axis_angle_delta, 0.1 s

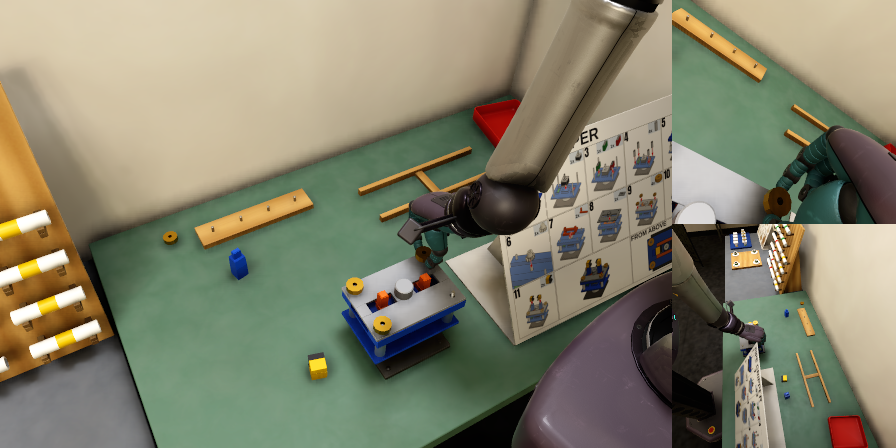R 427 -32 128, 0 0 -100, 96 -29 0, 11, tips 15 28 124, 15 65 125, 7 44 74, -10 41 66, -21 39 59. Camera 64 433 807, 53 -43 -73, -63 -78 0

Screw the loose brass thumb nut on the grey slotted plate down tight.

position: 0.1 0.0 0.0; rotation: 0.01 0.00 -1.00 30.5; gripper: 0.0; thumb: 0.4 3.5 -1.6; index: 0.6 -3.4 -1.7; middle: 0.0 0.0 -0.2; ring: 0.0 0.0 -0.2; little: 0.0 0.0 -0.2
